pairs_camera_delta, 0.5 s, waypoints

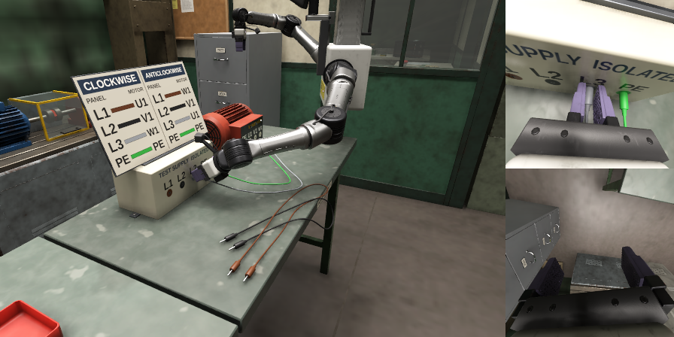R -68 -688 1814, 0 91 41, -12 41 -90, 94. L -173 18 1021, -75 35 57, 45 -36 82, 16. Camera 1374, 0 -91 -41

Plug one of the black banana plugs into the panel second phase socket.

R: position x=+0 y=+1 z=+0 rotation rx=+0.0 ry=+0.1 rz=+0.0 | L: position x=+6 y=-8 z=-7 rotation rx=+0.0 ry=+0.1 rz=+0.0 grip=+12
